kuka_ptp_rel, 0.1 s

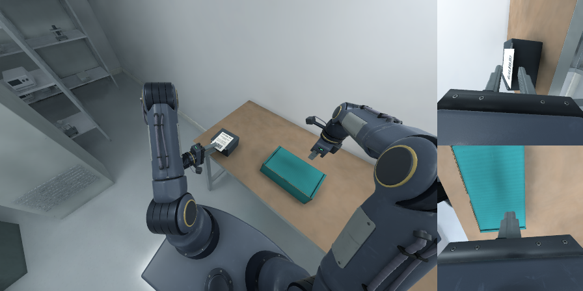R joints -36 41 -38 82 4 66 -70, 524 -146 172, 0 0 -100, 96 -28 0, 0. L joints 23 46 -32 134 -67 -91 -93, 419 277 80, 90 -40 -18, -18 3 -98, 30. Torso joints 545. Base. Head 29 53. Camera 38 37 690, 53 29 -80, 48 -87 0

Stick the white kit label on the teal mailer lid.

L: PTP_REL {A1 -0.11, A2 -0.06, A3 0.10, A4 -0.16, A5 0.15, A6 0.20, A7 0.19}
